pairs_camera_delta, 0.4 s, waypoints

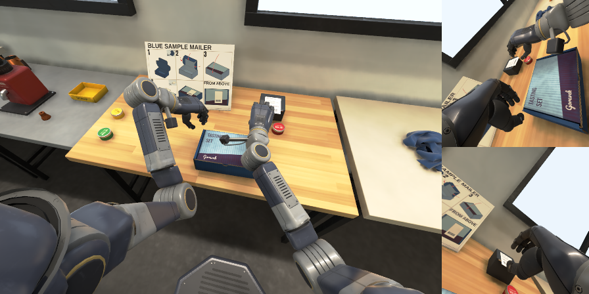R 136 -126 699, 17 -21 96, 14 -96 -23, 26, tips 15 26 124, 21 67 125, 4 68 125, -12 68 121, -28 70 109. L -86 -86 670, 8 48 88, -85 50 -19, 24, tips 15 -27 124, 21 -66 125, 4 -66 125, -13 -67 121, -27 -69 109. Base. Camera 1429, 0 -62 -79

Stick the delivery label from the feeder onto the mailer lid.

R: position x=+0 y=+1 z=-2 rotation rx=+0.1 ry=+0.0 rz=-0.2 grip=+1 thumb thumb_x=+0 thumb_y=+0 thumb_z=+0 index index_x=+0 index_y=+0 index_z=+0 middle middle_x=+0 middle_y=+0 middle_z=+0 ring ring_x=+0 ring_y=+0 ring_z=+0 little little_x=+0 little_y=+1 little_z=+0 | L: position x=+0 y=+0 z=-2 rotation rx=+0.1 ry=-0.1 rz=+0.0 grip=+1 thumb thumb_x=+0 thumb_y=+0 thumb_z=+0 index index_x=+0 index_y=+0 index_z=+0 middle middle_x=+0 middle_y=+0 middle_z=+0 ring ring_x=+0 ring_y=+0 ring_z=+0 little little_x=+0 little_y=+0 little_z=+0 | base forward=+51 left=-72 turn_left=+0.2
